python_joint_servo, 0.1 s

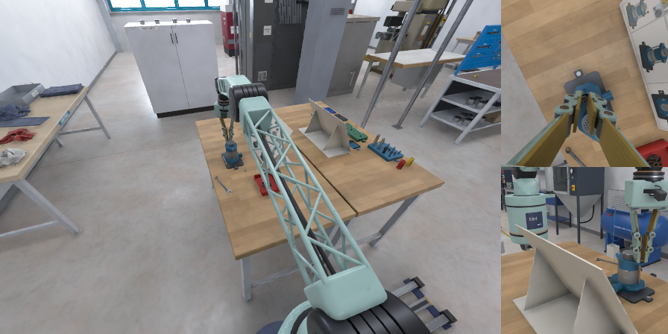R joints 2 74 32 0 74 -152, 1130 -47 154, 0 0 -100, -50 -87 1, 12. Torso joints 281. Camera 59 182 858, 70 -25 -66, -34 -94 0
arm.servo_j([0.042, 1.297, 0.559, -0.005, 1.287, -2.659])
arm.gripper.move(0.012)
torso.move(0.281)

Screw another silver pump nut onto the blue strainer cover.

arm.servo_j([0.042, 1.299, 0.556, -0.004, 1.290, -2.493])
arm.gripper.move(0.009)
